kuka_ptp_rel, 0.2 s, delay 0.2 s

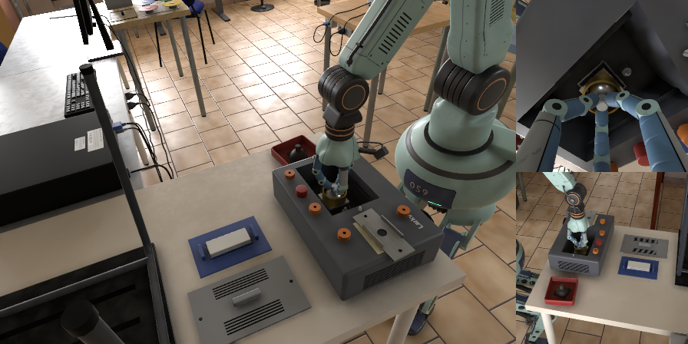R joints 17 4 127 5 37 -19, 325 -105 89, 0 -1 -100, 100 -4 0, 11, tips 0 -13 146, 12 7 146, -12 7 146. Torso joints 137. Base. Camera 825 254 664, -46 -60 -65, -74 67 -9

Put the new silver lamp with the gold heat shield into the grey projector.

PTP_REL {A1 -0.03, A2 1.20, A3 -0.30, A4 0.09, A5 -0.12, A6 0.15}
GRIP(0.0)
